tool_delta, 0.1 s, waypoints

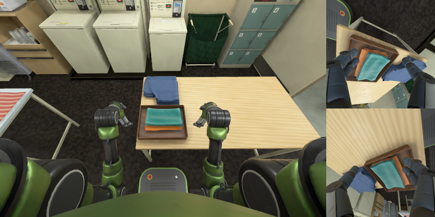R 222 626 336, -13 96 24, -39 18 -90, 100, tips 0 -59 146, 12 58 146, -12 58 147. L -223 625 339, 14 96 24, -36 -18 92, 99, tips 0 59 146, 12 -58 147, -12 -57 147. Base. Head 0 57. Camera 1619, 0 85 53, 100 0 0

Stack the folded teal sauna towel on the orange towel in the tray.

done
